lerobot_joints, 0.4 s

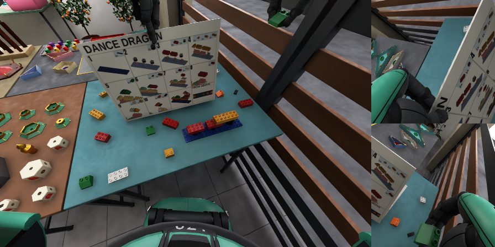R joints 112 55 -66 99 86 -88 25, 545 -201 1132, 0 0 -100, 94 34 0, 26, tips 15 25 124, 23 66 125, 5 66 125, -10 43 56, -22 42 51. L joints 108 37 -71 87 79 -92 35, 581 126 1072, -17 3 -98, -96 22 17, 0, tips 23 -39 125, 23 -52 126, 5 -43 120, -10 -43 56, -22 -42 51. Torso joints 192. Base. Head 3 44. Camera 162 4 1227, 57 4 -82, 5 -100 -1
{"right_j1.pos": 111.7, "right_j2.pos": 54.8, "right_j3.pos": -66.0, "right_j4.pos": 99.4, "right_j5.pos": 85.8, "right_j6.pos": -87.7, "right_j7.pos": 25.4, "right_grip.pos": 27, "right_thumb_x.pos": 14.7, "right_thumb_y.pos": 25.3, "right_thumb_z.pos": 124.2, "right_index_x.pos": 23.4, "right_index_y.pos": 65.9, "right_index_z.pos": 125.4, "right_middle_x.pos": 5.3, "right_middle_y.pos": 66.2, "right_middle_z.pos": 125.1, "right_ring_x.pos": -10.0, "right_ring_y.pos": 43.3, "right_ring_z.pos": 55.6, "right_little_x.pos": -21.9, "right_little_y.pos": 41.6, "right_little_z.pos": 50.7, "left_j1.pos": 108.2, "left_j2.pos": 37.2, "left_j3.pos": -70.5, "left_j4.pos": 87.2, "left_j5.pos": 78.7, "left_j6.pos": -92.1, "left_j7.pos": 35.4, "left_grip.pos": 0, "left_thumb_x.pos": 23.4, "left_thumb_y.pos": -38.9, "left_thumb_z.pos": 124.5, "left_index_x.pos": 23.3, "left_index_y.pos": -52.1, "left_index_z.pos": 126.1, "left_middle_x.pos": 5.4, "left_middle_y.pos": -43.2, "left_middle_z.pos": 119.8, "left_ring_x.pos": -10.5, "left_ring_y.pos": -43.4, "left_ring_z.pos": 55.7, "left_little_x.pos": -22.0, "left_little_y.pos": -41.5, "left_little_z.pos": 51.2, "t1.pos": 191.8, "forward.pos": 0.0, "left.pos": 0.0, "turn_left.pos": 0.0, "pan.pos": 3.0, "tilt.pos": 44.0}

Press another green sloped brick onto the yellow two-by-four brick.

{"right_j1.pos": 111.7, "right_j2.pos": 54.6, "right_j3.pos": -66.1, "right_j4.pos": 99.2, "right_j5.pos": 85.7, "right_j6.pos": -87.7, "right_j7.pos": 25.3, "right_grip.pos": 11, "right_thumb_x.pos": 17.5, "right_thumb_y.pos": 53.4, "right_thumb_z.pos": 115.1, "right_index_x.pos": 21.7, "right_index_y.pos": 51.2, "right_index_z.pos": 121.2, "right_middle_x.pos": 4.9, "right_middle_y.pos": 52.3, "right_middle_z.pos": 119.1, "right_ring_x.pos": -10.1, "right_ring_y.pos": 43.6, "right_ring_z.pos": 55.5, "right_little_x.pos": -21.1, "right_little_y.pos": 40.8, "right_little_z.pos": 51.4, "left_j1.pos": 106.5, "left_j2.pos": 38.0, "left_j3.pos": -71.2, "left_j4.pos": 88.6, "left_j5.pos": 77.3, "left_j6.pos": -90.9, "left_j7.pos": 37.3, "left_grip.pos": 0, "left_thumb_x.pos": 8.0, "left_thumb_y.pos": -67.0, "left_thumb_z.pos": 110.7, "left_index_x.pos": 20.8, "left_index_y.pos": -40.5, "left_index_z.pos": 121.7, "left_middle_x.pos": 4.4, "left_middle_y.pos": -34.1, "left_middle_z.pos": 113.8, "left_ring_x.pos": -10.3, "left_ring_y.pos": -42.9, "left_ring_z.pos": 55.8, "left_little_x.pos": -21.2, "left_little_y.pos": -40.6, "left_little_z.pos": 52.0, "t1.pos": 191.8, "forward.pos": 0.0, "left.pos": 0.0, "turn_left.pos": 0.0, "pan.pos": 3.0, "tilt.pos": 43.9}
